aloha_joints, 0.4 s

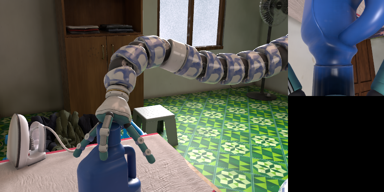R joints -3 25 4 9 40 -29 -114, 1033 -16 228, 37 59 -72, -54 76 35, 142, tips 0 -112 126, 98 56 127, -23 13 146. Torso joints 163. Camera 1183 558 557, -37 -88 -29, -92 39 0
[-0.058, 0.431, 0.068, 0.166, 0.697, -0.511, -1.996, 1.00, 0.000, -0.112, 0.126, 0.098, 0.056, 0.127, -0.023, 0.013, 0.146, 0.163]

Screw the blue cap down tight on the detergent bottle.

[-0.057, 0.427, 0.066, 0.165, 0.695, -0.505, -2.002, 1.00, 0.000, -0.112, 0.126, 0.097, 0.056, 0.127, -0.023, 0.014, 0.146, 0.163]
